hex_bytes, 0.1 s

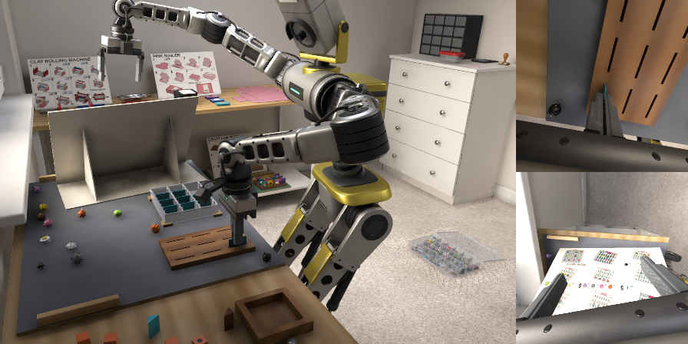R -432 234 1381, -14 99 -3, 75 13 65, 110. L -44 509 863, 0 100 0, -41 0 91, 1. Base. Camera 551, 0 37 93, 100 -1 0

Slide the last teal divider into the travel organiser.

8008008008008008000008008007A3800800800FFA800800800
